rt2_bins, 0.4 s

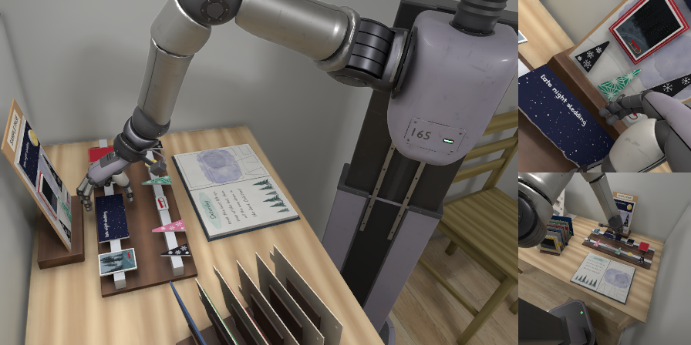R 274 -562 49, 0 0 -100, 64 -77 0, 66, tips 13 0 105, 20 78 106, 5 78 106, -9 34 56. Base. Camera 764 -127 623, -77 -20 -61, -33 94 11

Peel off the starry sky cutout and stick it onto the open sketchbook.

0 122 123 120 128 128 128 45 128 128 128 128 128 128 128 128 128 128 128 128 128 128 128
